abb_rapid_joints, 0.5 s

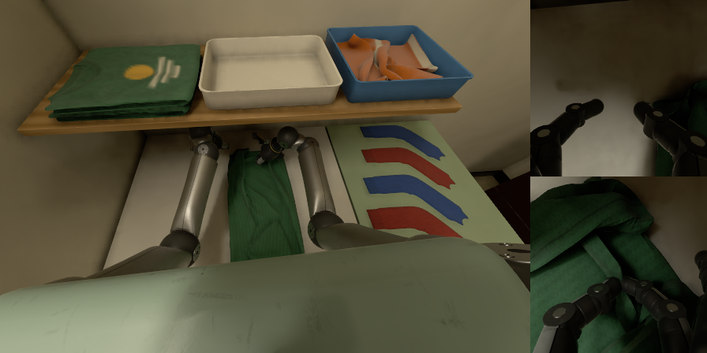R joints 23 -9 6 76 -62 -71 88, 626 -33 785, 30 44 -85, 87 -48 6, 0, tips 0 -6 144, 23 79 145, 0 7 148, -23 89 140. L joints 22 -4 -14 86 27 -79 66, 680 149 821, 47 -1 -88, -16 -98 -8, 29, tips 0 24 145, 23 -102 129, 0 -23 147, -23 -102 129. Torso joints 747. Base. Head -6 59. Camera 123 -7 1458, 51 -6 -86, -11 -99 0
T_ROB_R: MoveAbsJ [22.8,-8.5,6.0,76.1,-62.4,-70.7,87.6], vmax, fine, tool0;
T_ROB_R: g_MoveTo 0.0;
T_ROB_R: Set_thumb [0.0,-5.6,144.2];
T_ROB_R: Set_index [23.0,79.4,144.6];
T_ROB_R: Set_middle [0.0,6.7,147.8];
T_ROB_R: Set_ring [-23.0,88.9,140.1];
T_ROB_L: MoveAbsJ [21.6,-4.2,-13.8,85.5,27.0,-78.6,66.2], vmax, fine, tool0;
T_ROB_L: g_MoveTo 29.4;
T_ROB_L: Set_thumb [0.0,24.4,145.2];
T_ROB_L: Set_index [23.0,-102.5,128.9];
T_ROB_L: Set_middle [0.0,-22.7,146.6];
T_ROB_L: Set_ring [-23.0,-102.3,129.4];
Set_torso [747.3];
Set_base [0.0,0.0,0.0];
Set_head [-6.3,58.8];

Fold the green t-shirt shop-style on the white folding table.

T_ROB_R: MoveAbsJ [24.9,-8.7,6.0,75.1,-60.9,-71.2,88.1], vmax, fine, tool0;
T_ROB_R: Set_thumb [0.0,25.4,122.7];
T_ROB_R: Set_index [23.0,78.1,144.8];
T_ROB_R: Set_middle [0.0,-41.5,106.6];
T_ROB_R: Set_ring [-23.0,89.1,140.1];
T_ROB_L: g_MoveTo 29.7;
T_ROB_L: Set_thumb [0.0,24.8,145.3];
T_ROB_L: Set_index [23.0,-102.5,128.8];
T_ROB_L: Set_middle [0.0,-22.5,147.2];
T_ROB_L: Set_ring [-23.0,-102.2,129.4];
